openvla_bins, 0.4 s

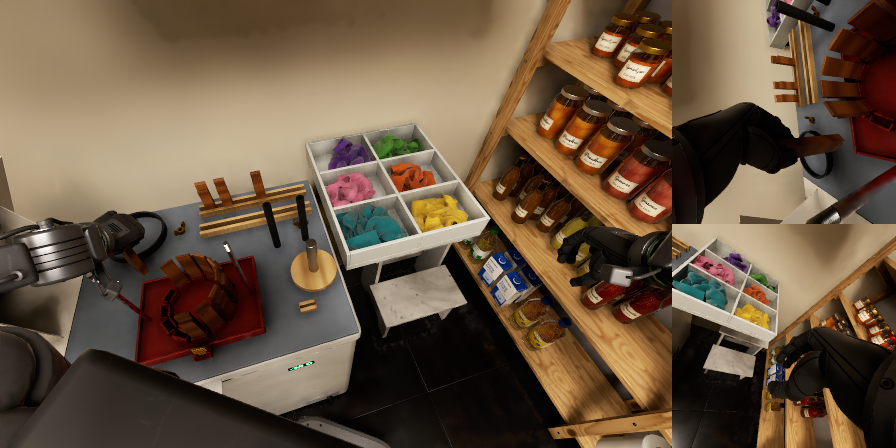R 367 70 472, -1 61 79, 13 -78 61, 26, tips 13 20 105, 19 59 105, 5 59 105, -8 34 56, -18 32 50. L -414 42 592, -56 33 76, -43 66 -61, 9, tips 12 -27 104, 20 -49 105, 5 -49 105, -9 -35 47, -18 -35 43. Base. Head 17 52. Camera 719, 0 -61 -79

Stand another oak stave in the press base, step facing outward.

128 128 128 128 128 128 84 128 128 128 128 128 128 128 128 128 128 128 128 128 128 128 156 189 118 141 164 157 0 128 128 128 128 128 128 128 128 128 128 128 128 128 128 128 128 128 128 128 128
